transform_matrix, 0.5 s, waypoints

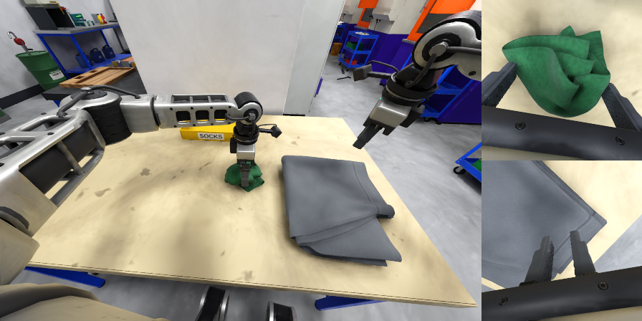R 496 -217 181, 18 2 -98, 85 -50 15, 23. L 472 73 39, 0 0 -100, -99 -16 0, 110. Base. Head 11 45. Camera 120 16 428, 70 14 -70, 20 -98 0
right matrix: 0.489 0.854 0.178 0.496 0.866 -0.500 0.017 -0.217 0.104 0.146 -0.984 0.181; gripper: 0.023
left matrix: 0.164 -0.986 -0.002 0.472 -0.986 -0.164 0.001 0.073 -0.001 0.002 -1.000 0.039; gripper: 0.110
base: 0.000 0.000 0.000
head: 0.201 0.781

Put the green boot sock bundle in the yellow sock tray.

right gripper: 0.022
left matrix: 0.191 -0.982 -0.003 0.472 -0.982 -0.191 0.001 0.073 -0.001 0.002 -1.000 0.021
